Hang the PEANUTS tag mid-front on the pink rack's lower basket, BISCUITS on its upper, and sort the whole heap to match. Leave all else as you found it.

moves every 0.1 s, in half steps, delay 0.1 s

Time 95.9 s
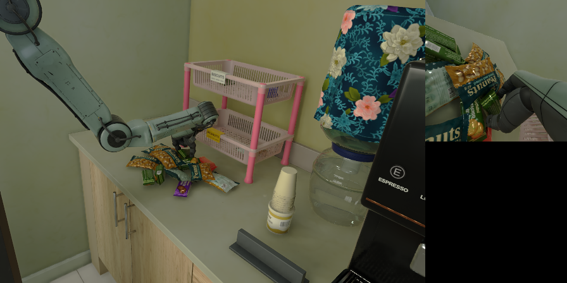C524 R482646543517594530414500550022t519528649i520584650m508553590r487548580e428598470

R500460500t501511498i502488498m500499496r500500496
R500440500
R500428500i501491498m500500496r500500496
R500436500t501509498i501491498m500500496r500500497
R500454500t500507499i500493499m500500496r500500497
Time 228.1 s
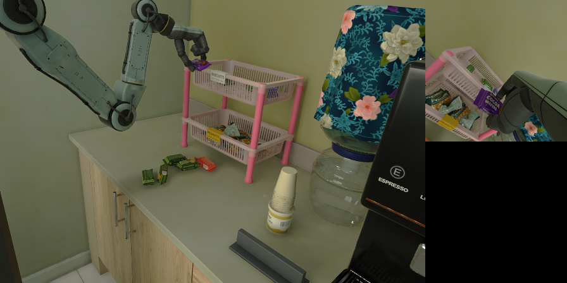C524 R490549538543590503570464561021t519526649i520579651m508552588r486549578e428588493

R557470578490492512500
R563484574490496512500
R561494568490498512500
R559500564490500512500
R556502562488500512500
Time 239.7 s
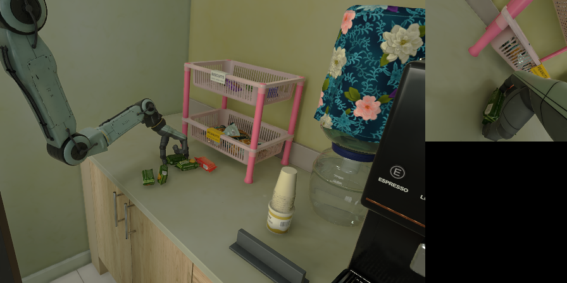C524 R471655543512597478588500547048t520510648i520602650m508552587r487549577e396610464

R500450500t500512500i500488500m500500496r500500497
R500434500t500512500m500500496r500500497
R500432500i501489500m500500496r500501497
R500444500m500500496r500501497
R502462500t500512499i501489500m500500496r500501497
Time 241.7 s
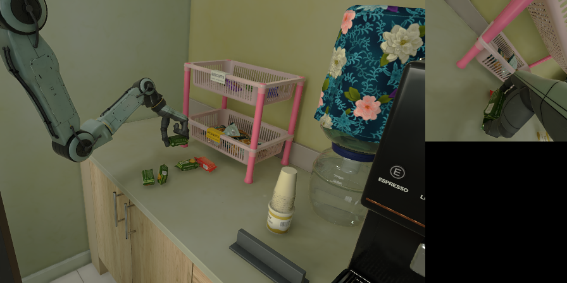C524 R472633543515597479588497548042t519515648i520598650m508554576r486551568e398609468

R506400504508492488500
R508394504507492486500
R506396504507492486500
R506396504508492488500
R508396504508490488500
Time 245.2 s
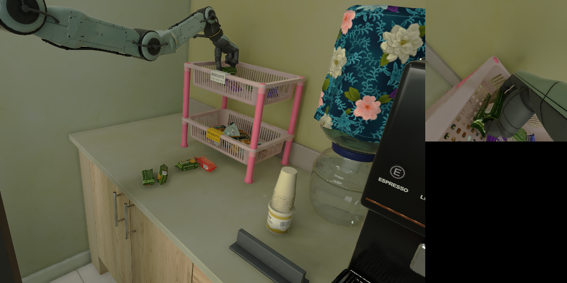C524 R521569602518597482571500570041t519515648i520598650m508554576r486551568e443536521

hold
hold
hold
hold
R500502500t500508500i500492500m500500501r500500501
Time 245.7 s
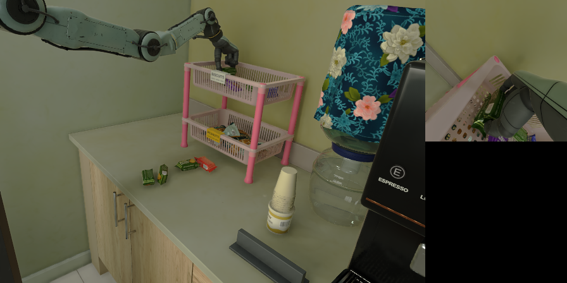C524 R521570602518597482571500570041t519515648i520598650m508554576r486551568e443537521

Rt501497501i500502501m500499506r500498505
R500502498t500487500i499512500m500497510r500497509
Rt500486500i500514500m500499510r500500508
Rt500487499i500513499m500500507r500499507
Rt500494500i500505500m500501504
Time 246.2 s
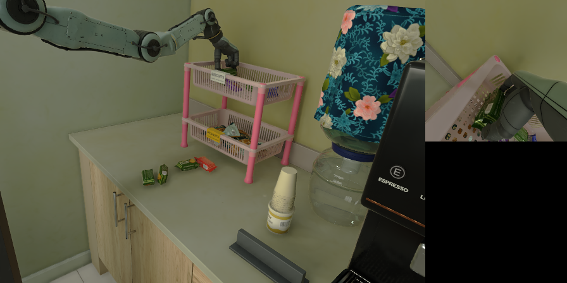C524 R521570601518597482571500570064t519500649i519613650m508552587r487549578e443537521

Rt500499500
Ri500499500
hold
R500494500
R498472498
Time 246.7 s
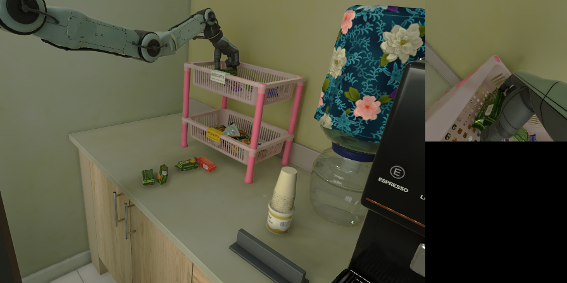C524 R521570602518597482571500570065t519499649i519614650m508553589r487548580e443537521

R496444496
R492416492
R487404486500500498500
R481418479502500496500
R475444469504500496500
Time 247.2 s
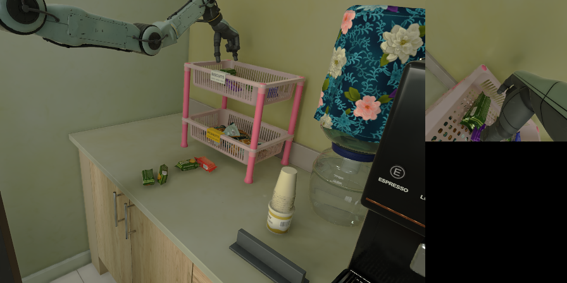C524 R518549598520597483571498570065t519499649i519614650m508553589r487548580e443533522

R473456465504500496500
R468470461506500496500
R464486455506500494500
R462494451506500494500
R460496450506502494500
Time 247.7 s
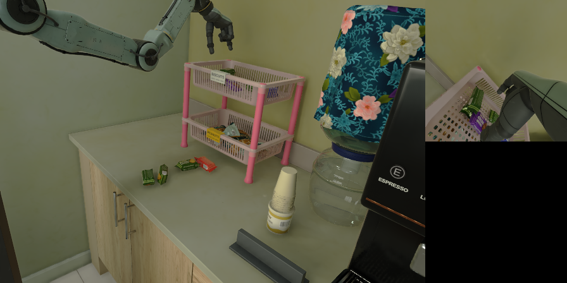C524 R510541588525596489570489570065t519499649i519614650m508553589r487548580e441545520

R458500446506502492500
R454502442508500492500
R450504438508500492500
R447506432508500490500
R443508428510498490500
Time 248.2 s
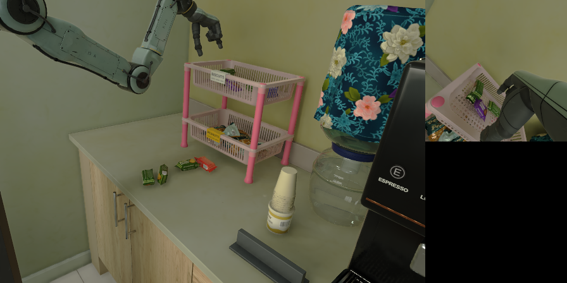C524 R498541573534594498569477568065t519499649i519614650m508553589r487548580e435564513

R441518424510494492500
R443530420508490492500
R451548422506484494500
R459568428502476498500
R474582441498470502500
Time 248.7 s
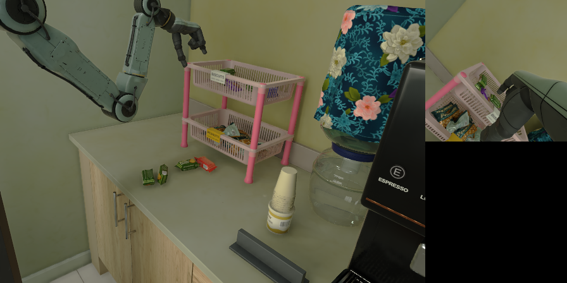C524 R483551550542590512557464574065t519499649i519614650m508553589r487548580e425589493

R486590455494466504500
R497594468492464506500
R501594478490464506500
R505592484490464506500
R507592486490464506500
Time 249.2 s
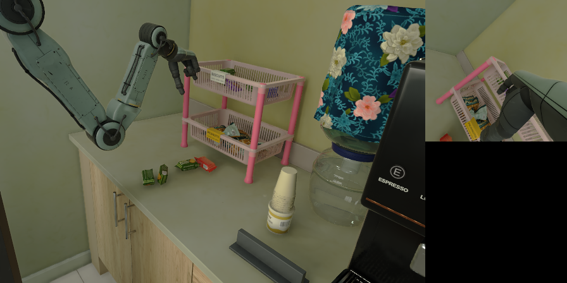C524 R481574542534592517532471590065t519499649i519614650m508553589r487548580e421600475

R507590486488466504500
R507590486488466502500
R507588486490466502500
R505588486490466500500
R505588486488466500500
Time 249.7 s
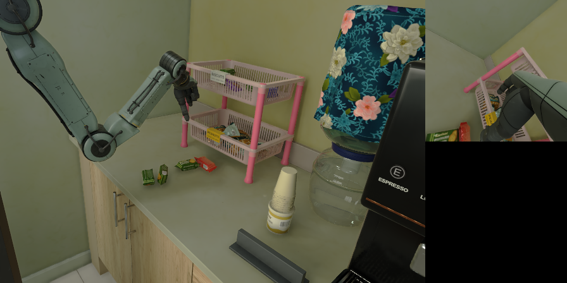C524 R483599538526595517501482598065t519499649i519614650m508553589r487548580e418605464

R507588486488466500500
R508588488490464498500
R506588488490464496500
R505588486488466496500
R505586486488466496500
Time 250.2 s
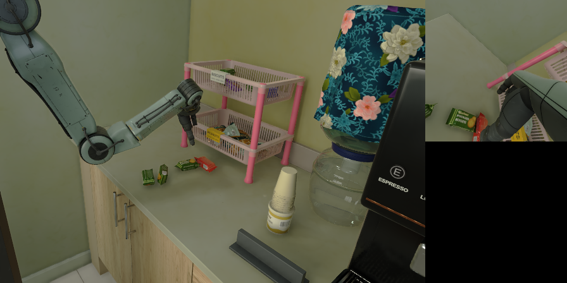C524 R484627534521597515464494593065t519499649i519614650m508553589r487548580e418605461

R506576488492470496500
R504560492494478496500
R502534494496486496500
R500510496
hold
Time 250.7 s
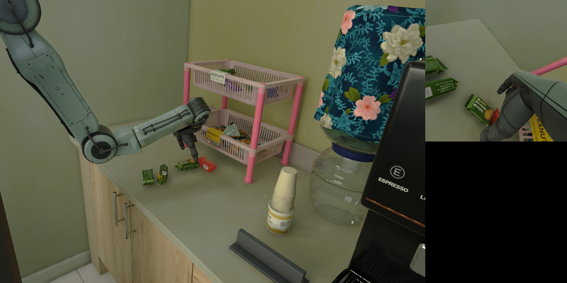C524 R485640532521597514447500585065t519499649i519614650m508553589r487548580e420605462

hold
hold
R500522502t500501500
R500546502t500504500i500497500
R498554500t500508500i500493500
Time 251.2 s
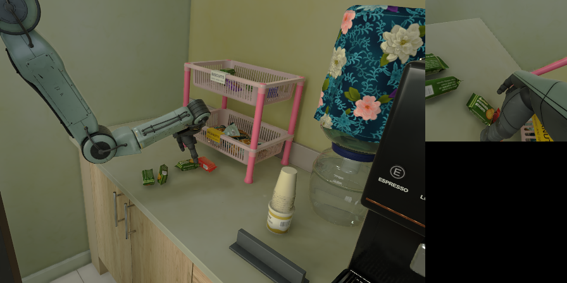C524 R485645532522597514447500585063t519500649i519613650m508553589r487548580e419605461

R498552498t500510500i500491500
R500542500t500511500i500490500
R500528500t500511500i500490500
R500514500t500510500i500489500
Rt500510500i500489500
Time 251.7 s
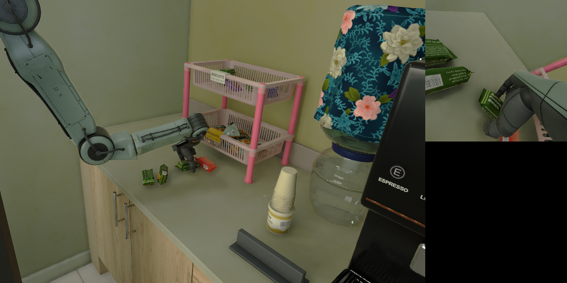C524 R485655532522597514447500585039t519516649i519597650m508553589r487548580e417606461

R500500500t500509500i500489500
Rt500509500i500489500
Rt500509500i500494500
Rt500503500i500495500
Rt500504500
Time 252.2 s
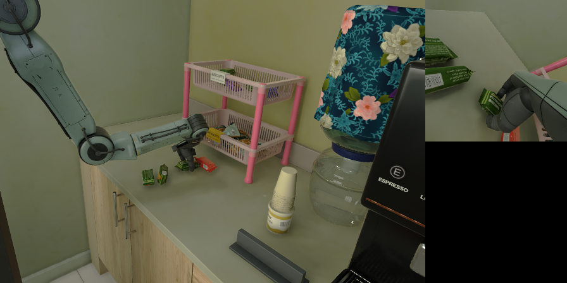C524 R485655532522597514447500585022t519528649i520585650m508553589r487548580e417606461

Rt501502499i501495499
Rt501507498i502490498m500500497r500501497
R500498500t501505499i501492499m500500496r500500496
R500480500m500500496
R500458500m500500496r500500497
R500438500t500504500m500500496r500501497
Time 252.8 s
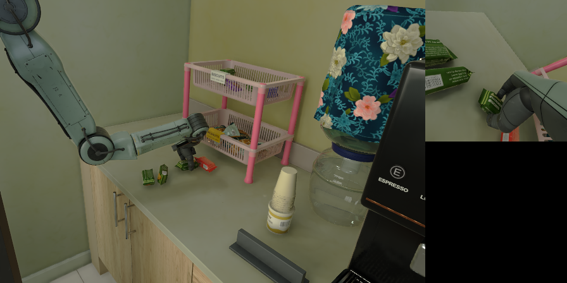C524 R485654532522597514447500585017t520530648i520580650m508553585r487548576e417606461

R500430500
R500438500
R500454500t500505499i501496499
R500476500m500500501
Rt500504499i500497499
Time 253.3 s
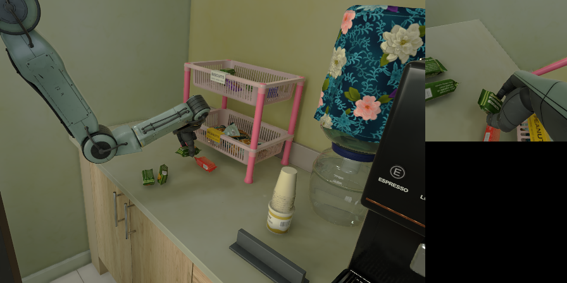C524 R485637532522597514447500585017t520530649i520579650m508553582r487549573e420604462

Rt500503500m500500502r500500501
Rt500502500i500498500m500500502r500500502
Rm500500503
Rr500500502
Rm499500502r500499502
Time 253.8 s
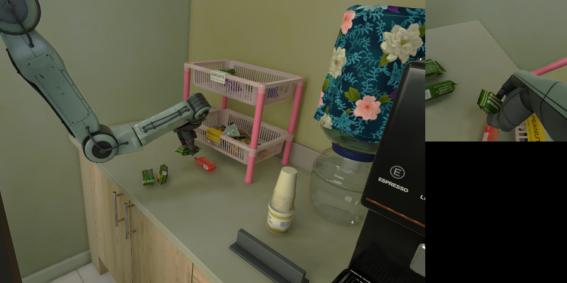C524 R485637532522597514447500585017t520530649i520580650m508552584r487549575e420604462

Rm499500502
Rr500500501
Rr500500501
R500496500500502500500m500500501
R504480498502508502500
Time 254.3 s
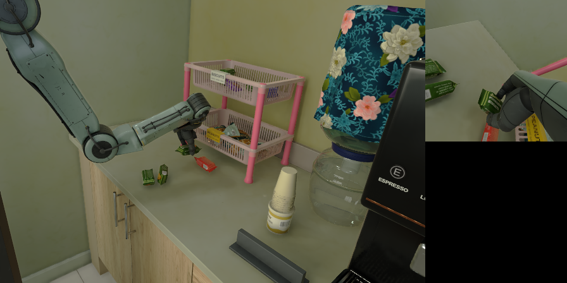C524 R485637532522597514447500585017t520530649i520580650m508552587r487549577e420604462

R510458496506516504500
R514438493508526504500
R516424491510532506500r500500501
R516418491512532506500
R516416491512532504500
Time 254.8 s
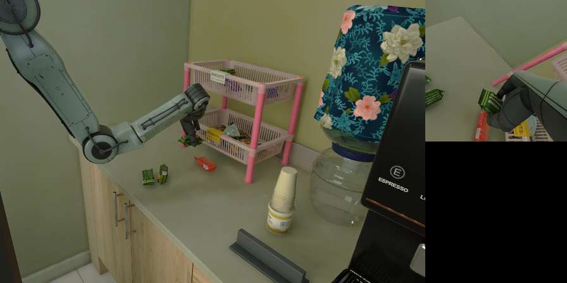C524 R488623531521596516464493593017t520530649i520580650m508552587r487548578e421604461

R516416491512534502500
R516418491512534502500
R516418491512534502500
R516416491512534500500
R516418491512534500500
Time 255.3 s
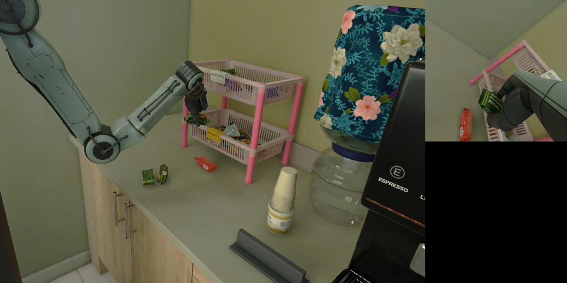C524 R493597528525595520500480598017t520530649i520580650m508552587r487548578e424603460

R516418491512534498500
R516416491510534498500
R514416491510534498500
R514416491510534496500
R514416491508534496500
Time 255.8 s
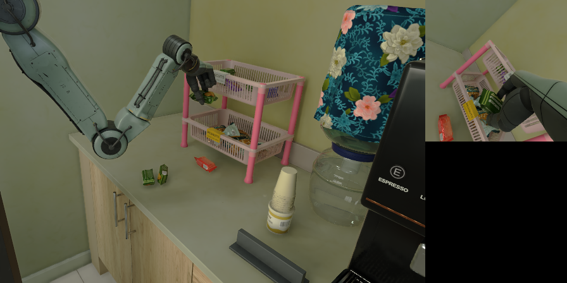C524 R497576526533592521528470591017t520530649i520580650m508552587r487548578e428600463

R518414495506536496500
R524414499504536496500
R539414513500534498500
R553418524496532502500
R568436537490526506500
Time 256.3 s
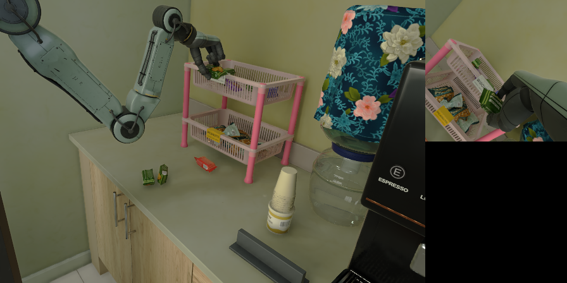C524 R504552525541590513556464575017t520530649i520580650m508552587r487548578e440589475

R578456549486518511500
R578476555484510513500
R572488553484504513500
R566498551484500513500
R562506548486498513500
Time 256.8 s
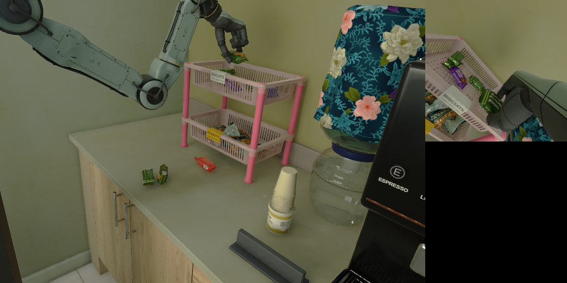C524 R524541537531595496570480568017t520530649i520580650m508552587r487548578e453567491

R560512544488498510500
R556524542490498510500
R552548542490498508500
R543570536492498506500
R527584523496498504500
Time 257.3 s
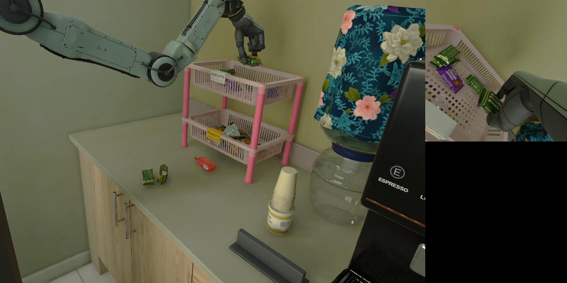C524 R539546549520597484571497570017t520530649i520580650m508552587r487548578e460551497

R514590511
R506594506
R502588502500500498500
R502574504
R502556504
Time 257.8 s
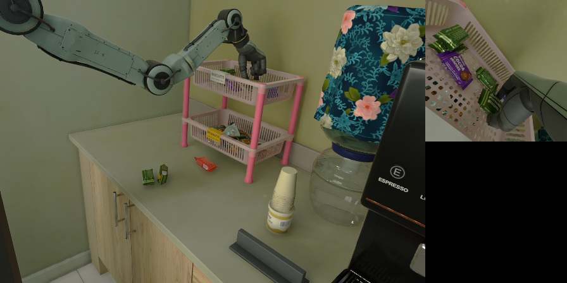C524 R544570552518597482571500570017t520530649i520580650m508552587r487548578e456559495

R500528502
R500508500
R500500498
hold
hold
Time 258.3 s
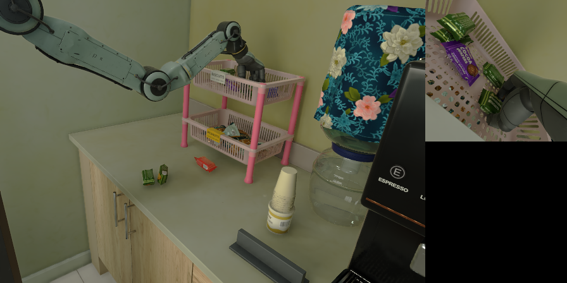C524 R544578553518597482571500570017t520530649i520580650m508552587r487548578e454563494

hold
R500502500t500496501i500504501m500500501
Rt499478502i498523502r500500501
R498496500t500466500i499538499m500500502
R498472500t501465497i500537496r500500501
R498444498t501477496
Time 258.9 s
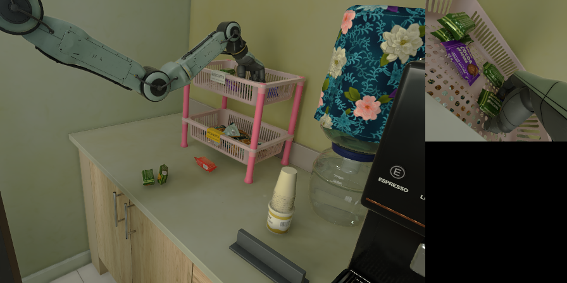C524 R544577553518597482571500570059t519503651i519611651m508552589r487548579e455562495

R496416496
R494400494
R488394488502500500500
R477402483504500498500
R465426473506500494500
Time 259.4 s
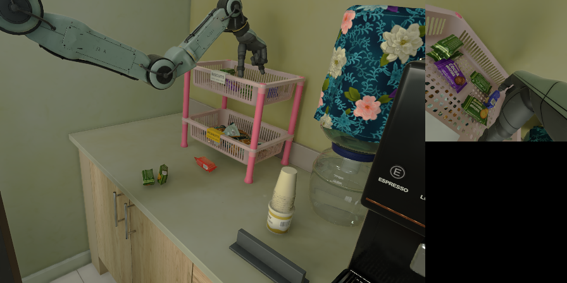C524 R542555551519597483571499570082t520487647i520625648m508552589r487548580e459552497

R453452464508500490500
R444468458510500490500
R440482456512500490500
R440496454514500487500
R438506452514500487500
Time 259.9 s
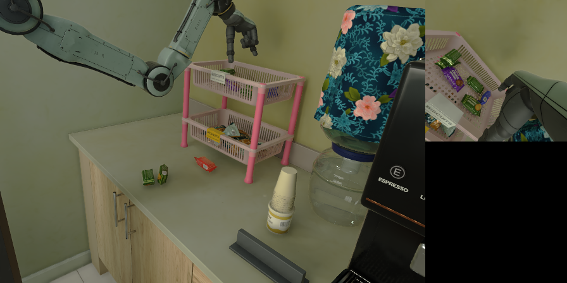C524 R529541541528596492570485570083t520487647i520625648m508552589r487548580e456561494

R430512449512498490500
R424518445512496488500
R422534445512492490500
R422552447508488494500
R428568455504484498500
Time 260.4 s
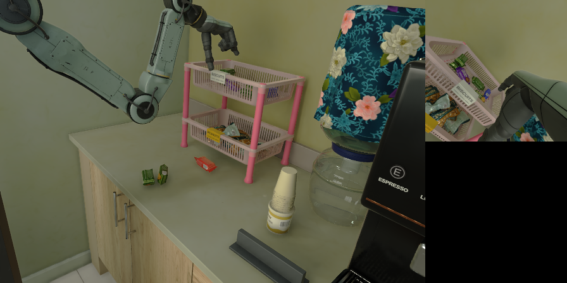C524 R510545528541591506564467569083t520487647i520625648m508552589r487548580e445582483

R435580465500480502500
R443588472494476506500
R451594478492474508500
R457600484490472508500
R459600486490472508500
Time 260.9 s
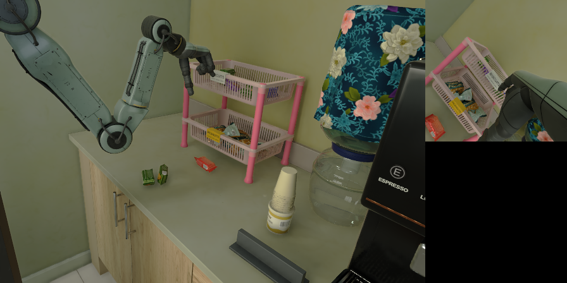C524 R492569518538592513547469582083t520487647i520625648m508552589r487548580e424602463

R459598486488474506500
R459598488488474506500
R459596488488474506500
R459598488488472504500
R459596488488472502500
